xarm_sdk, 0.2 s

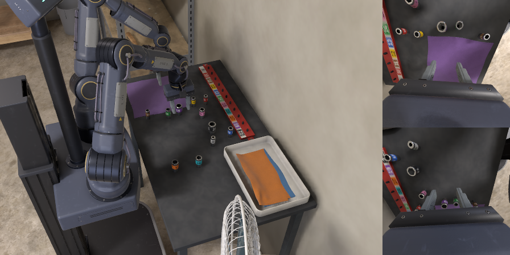R 400 102 130, 6 -1 -100, -100 1 -6, 50. L 398 294 127, 6 -1 -100, -100 1 -6, 50. Base. Camera 44 -1061 1225, 23 67 -70, 94 -33 0
right.set_servo_cartesian([400.1, 102.1, 129.6, -176.7, -0.4, -90.3])
right.set_gripper_position(388)
left.set_servo_cartesian([398.5, 294.3, 127.4, -176.8, -0.4, -90.4])
left.set_gripper_position(388)
base.move(0.0, 0.0, 0.0)

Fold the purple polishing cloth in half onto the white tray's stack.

right.set_servo_cartesian([391.1, 140.3, 129.9, -178.6, 0.1, -90.3])
left.set_servo_cartesian([389.5, 332.7, 126.5, -178.9, -0.3, -90.4])
base.move(0.1, -0.1, 0.0)
